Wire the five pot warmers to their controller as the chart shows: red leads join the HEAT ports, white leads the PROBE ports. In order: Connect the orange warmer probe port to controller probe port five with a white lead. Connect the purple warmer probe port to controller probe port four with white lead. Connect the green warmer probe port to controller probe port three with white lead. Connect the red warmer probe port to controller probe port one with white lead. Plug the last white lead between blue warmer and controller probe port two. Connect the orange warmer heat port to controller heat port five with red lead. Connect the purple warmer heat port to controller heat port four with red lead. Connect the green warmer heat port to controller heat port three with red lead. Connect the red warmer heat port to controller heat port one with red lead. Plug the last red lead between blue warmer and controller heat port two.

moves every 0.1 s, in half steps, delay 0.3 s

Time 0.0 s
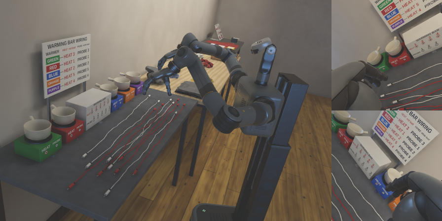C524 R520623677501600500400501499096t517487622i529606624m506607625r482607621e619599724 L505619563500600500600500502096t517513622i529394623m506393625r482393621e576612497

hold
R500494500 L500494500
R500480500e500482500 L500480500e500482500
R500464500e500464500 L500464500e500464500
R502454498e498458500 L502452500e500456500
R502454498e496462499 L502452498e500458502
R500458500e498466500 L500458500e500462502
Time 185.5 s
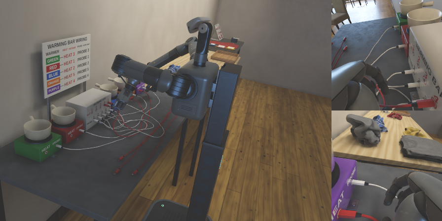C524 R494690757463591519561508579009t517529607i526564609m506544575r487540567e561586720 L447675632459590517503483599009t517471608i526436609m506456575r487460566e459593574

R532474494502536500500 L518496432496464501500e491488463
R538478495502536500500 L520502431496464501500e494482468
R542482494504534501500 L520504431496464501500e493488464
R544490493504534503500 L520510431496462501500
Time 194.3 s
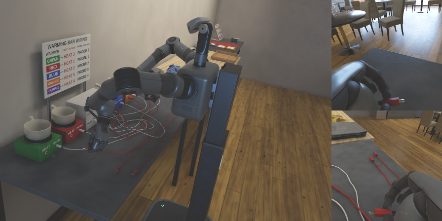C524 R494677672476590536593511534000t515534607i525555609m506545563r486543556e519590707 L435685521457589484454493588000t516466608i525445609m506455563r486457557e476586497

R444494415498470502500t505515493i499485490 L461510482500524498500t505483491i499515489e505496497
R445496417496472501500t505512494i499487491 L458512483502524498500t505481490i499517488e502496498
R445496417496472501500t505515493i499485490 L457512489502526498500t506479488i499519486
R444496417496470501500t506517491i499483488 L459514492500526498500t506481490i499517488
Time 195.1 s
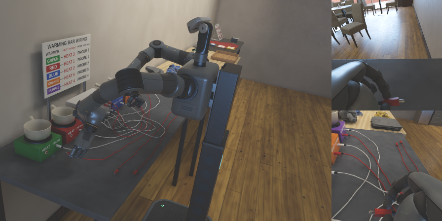C524 R466676632463591517568514572000t515534607i525554609m506545563r486543556e495594678 L415692515458591503492493599000t516466607i525445609m506455563r486457557e477586496

R429522488500488502500 L465516509502514498500
R440524504 L471514510502508500500t507478487i498521484
R452522513 L476512509t507480489i499519486
R467518514 L482508509t506484491i499515489m500499499r500499498
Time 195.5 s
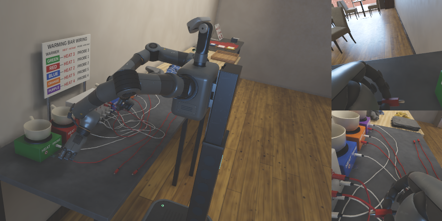C524 R452679625462592512559515579000t514535607i525554609m506545563r486543556e491597667 L407695516460591509504493600000t515465607i525445609m506455563r486457557e474588498

R477512512 L486506507t506489494i499512492
R488506508t509519489i499481485 Li499511493r500500499
Rt508515493i499485489m500501498r500501499 Lr500500501
Rt507511495i499488492
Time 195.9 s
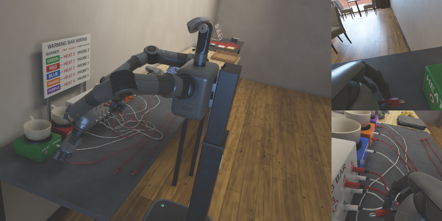C524 R444683627461592511559515579000t514535607i525554609m506545563r486543556e491600665 L403697518460591509506492600000t515465607i525445609m506455562r486457555e471590501

Rt507510495i499489492m500500499
Rm500500501r500500501
Lm500501501
hold
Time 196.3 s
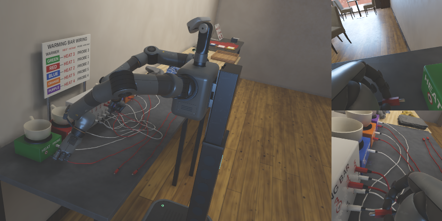C524 R444683627461591511559516579000t516534608i525554609m506545562r486544555e491600665 L403698518460591509506492600000t516466607i525445609m506454562r486456556e471591501

hold
R485498505497504495500 L487500505497496495500
R469498512495508493500 L473500511496494491500
R462500515498508491500 L467502514496494489500
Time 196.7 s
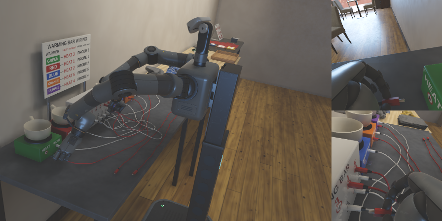C524 R444683627461591511559516579000t516534608i525554609m506546563r486544556e491600665 L403698518460591509506492600000t517466607i525445609m506455563r486456556e471591501

R462500515498508491500 L467502514496494489500
R469498512 L473500511
R478496508 L484498507
R491496504500500500500r500499500 L493498503
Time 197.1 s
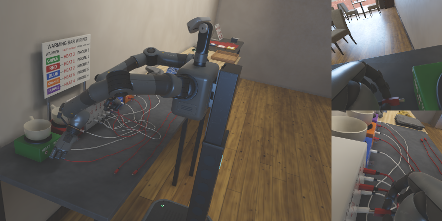C524 R435683631468594511565513575000t516534608i525554609m506546563r486544556e490602662 L395698520467594504500495600000t517466607i525445609m506455563r486456556e466593507

R498498502
hold
hold
R500502500500494500500 L500500502500502500500
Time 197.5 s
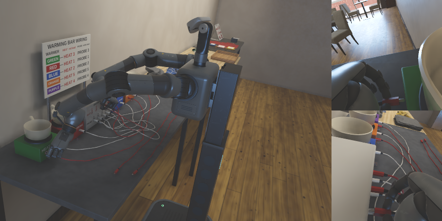C524 R433683631468594511565513575000t517533608i525555609m506546563r486543556e490603661 L394698521467594504500495600000t517466607i525445609m506455563r486456556e465594509

R500502502498488500500 L499500504
R497500504 L497500504500502498500
R493500505 L493500503e496498507
R491500502 L493500503e494498511
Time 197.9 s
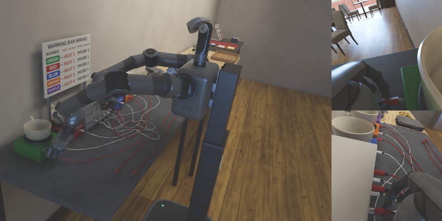C524 R433683631468594509561514578000t517533608i525555609m506546563r486543556e490603662 L394698521467594505501495600000t517466607i525445609m506455563r486456556e465594509

R491500502 L493498503
R489500502t505514493i499486490 L489498506t504486493i499513491
R485500503t505517492i499484488 L486500509t505483491i499516489
Rt505519490i499482486 Lt506481490i499518487
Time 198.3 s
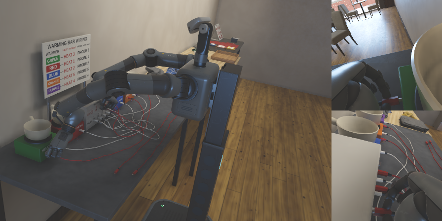C524 R432683632468594508561514578000t517534608i525555609m506546563r486543556e490603661 L393698521468595505501495600000t517466607i525445609m506455563r486456556e464594511

Rt506521489i499480484 Lt506479488i498519485
Rt506522487i498478482 Lt507477486i499521483
Rt507523486i499477481 Lt507476485i499522482
L491500506
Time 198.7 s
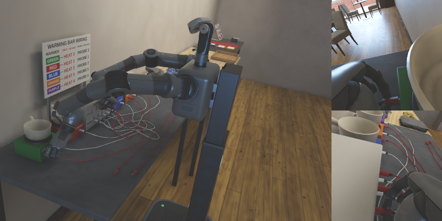C524 R431683632468594509561514578000t516535607i525555609m506546563r486543556e490603660 L392698522468595505501495600000t516466607i525445609m506455563r486456556e464595511

R485500503 L486500509
R481502504 L483500511
R478502506 L479500512
R476502507 L477500514
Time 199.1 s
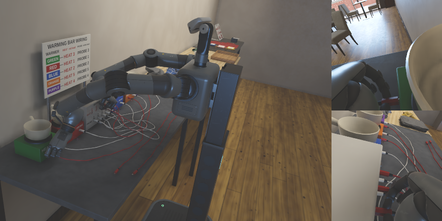C524 R431683632468594509562514578000t516535607i525555609m506546563r486543556e490603660 L392698522468595505501496600000t515465607i525445609m506455563r486456556e463595512

R476502507 L477500514
hold
Rt506522487i498477483
hold
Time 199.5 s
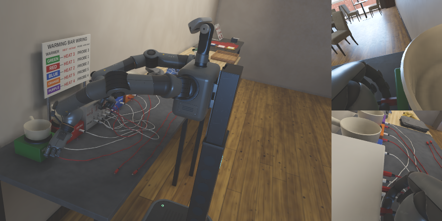C524 R430683632469595509562513578000t515535607i525555609m506546563r486543556e490604659 L391698522468595504501496600000t515465607i525445609m506455563r486456556e463596513

R485502503 L487500512
R496502501 L493500503
R504500501t505517490i498482487 L501498496t507482490i499518487
R506500499t502506497i500493496 L501498496t502494497i499507496
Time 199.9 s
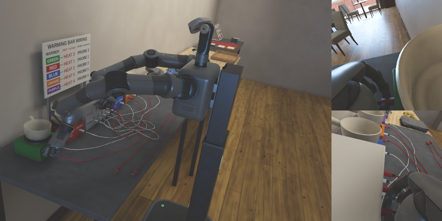C524 R430683632468594509562514578000t515536607i525556610m506546563r486543556e490604659 L391698522468595504501496600000t515465607i525445609m506455563r486456556e463596513

Rt500499500i500501500 L500498498t499500500i500499500
Rt500499500 Lt500501500
Rt500499499i500502500 L498500498t500501500i500498500
R500502498t500499500i500503500 Lt500502499i500498499
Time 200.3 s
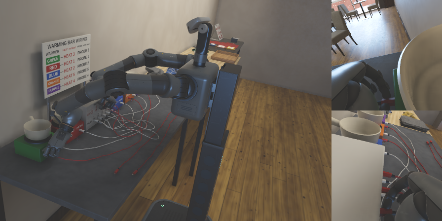C524 R430683633468594509562514578000t514534607i525555610m506546563r486543556e490603661 L391698522468595505502495600000t515466607i525445610m506455563r486456556e463595511

Rt500497500i500504500 L500500498t500503499i500497500
Lt501503499
Rt500499500i500503500
Rt500501499 Lt501500500
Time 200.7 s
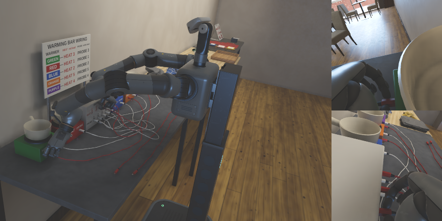C524 R430683632468594509561514578003t514532607i525558610m506546563r486543556e490603660 L391698521468595505502495600004t514469607i525442609m506455563r486456556e463595511

R504500503i500502500 L502498502
R513500498502500502500t500501500 L515498497501502504500t500499500
R522500494 L531500490503502507500t500503501i500495500m500501503r500501502
R533500490501498504500m500500501 L542500484502502509500t501502501m500501507r500502506
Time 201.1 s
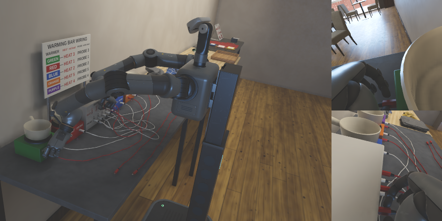C524 R431683632468594509561514578005t514532607i525560609m506546563r486543556e490603661 L391698521468594505502495600006t515470607i525441610m506455563r486456556e464595511

R540500486503498507500t501497500i500503500m500499505r500499505 L546498483502504509500t502501501m500502507r500503506
R540500486503498507500t502497501m500498507r500497506 L539500488503504507500m500500506r500502507
R535500487501500506500m500498507r500498507 L528500493503502507500m500499505r500501505
R527502489501500504500t502498501m500500507r500499505 L515500497m500499504
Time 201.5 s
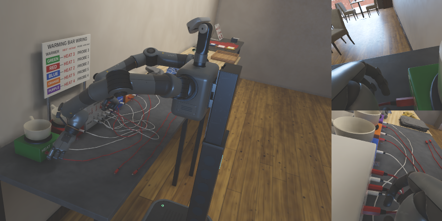C524 R437683630465593510560514579006t514531607i525562609m506545564r487542557e490601663 L399698518462592507504494600009t516472608i525436610m506457569r487459561e468591504

R518502493502500502500t501499500r500500504
R511500496 Li500500499r500500501
Rm500500501
Rm500500501r500500501
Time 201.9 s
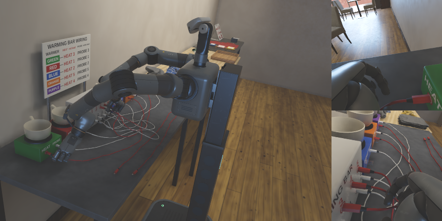C524 R443684628461591511559516579009t517529608i526564609m506544573r487540565e491600665 L403697518460591509506493600009t517472608i526436610m506456574r487460566e471590502

hold
R500498500 L502498500
R504484499 L504486499
R512468502 L509474498
R526460511500502500500 L517462497
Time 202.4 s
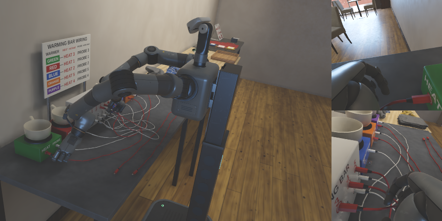C524 R444683627461592511559516579009t517528608i526564609m506544575r487540567e491600665 L403697518460591509505493600009t517472608i526436609m506456575r487460567e471590502

R540458525500508500500 L525454499500498500500
R552464543502518500500 L533456501500488502500
R561476560504526499500 L536462503500476502500
R566488569502532498500 L538468506500470502500
